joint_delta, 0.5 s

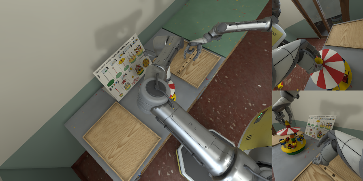R joints 25 75 -37 105 124 -35 -12, 569 -310 174, -15 64 -75, 89 42 17, 29, tips 13 20 134, 17 81 136, 7 47 80, -11 43 71. L joints 97 19 -89 78 119 -107 -145, 581 3 248, 2 2 -100, 75 -66 1, 23, tips 15 -30 134, 26 -68 136, 6 -70 136, -11 -47 60. Torso joints 822. Base. Camera 340 355 1013, 38 -26 -89, -75 -65 -13

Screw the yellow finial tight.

R501501499502499502502499t500500500m500500500r500500499 L561525470520560510486528t497514501i500481500m501486500r500502508 B500500500
